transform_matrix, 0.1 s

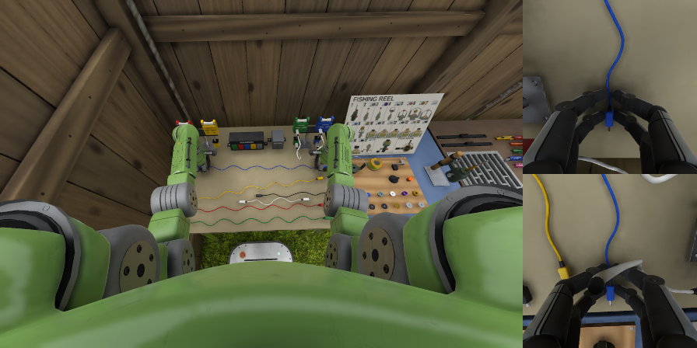R 526 -322 16, 0 0 -100, 100 -3 0, 3, tips 19 -9 147, 18 10 147, -18 13 148, -18 -13 148. L 545 273 15, 1 0 -100, -100 3 -1, 5, tips 18 11 146, 18 -10 147, -18 -13 147, -18 13 147. Base. Camera 96 -3 812, 45 -2 -90, -4 -100 0
right matrix: 0.034 0.999 0.000 0.526 0.999 -0.034 0.004 -0.322 0.004 0.000 -1.000 0.016; gripper: 0.003; thumb: 0.019 -0.009 0.147; index: 0.018 0.010 0.147; middle: -0.018 0.013 0.148; ring: -0.018 -0.013 0.148
left matrix: -0.031 -1.000 0.006 0.545 -1.000 0.031 0.000 0.273 0.000 -0.006 -1.000 0.015; gripper: 0.005; thumb: 0.018 0.011 0.146; index: 0.018 -0.010 0.147; middle: -0.018 -0.013 0.147; ring: -0.018 0.013 0.147
base: 0.000 0.000 0.000

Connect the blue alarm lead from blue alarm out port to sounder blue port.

right matrix: 0.034 0.999 0.000 0.526 0.999 -0.034 0.004 -0.322 0.004 -0.001 -1.000 0.015; gripper: 0.000; thumb: 0.019 -0.004 0.147; index: 0.018 0.005 0.147; middle: -0.018 0.013 0.146; ring: -0.018 -0.012 0.146
left matrix: -0.031 -0.999 0.005 0.546 -1.000 0.031 -0.001 0.273 0.001 -0.005 -1.000 0.014; gripper: 0.000; thumb: 0.018 0.007 0.147; index: 0.018 -0.005 0.147; middle: -0.018 -0.014 0.148; ring: -0.018 0.014 0.147
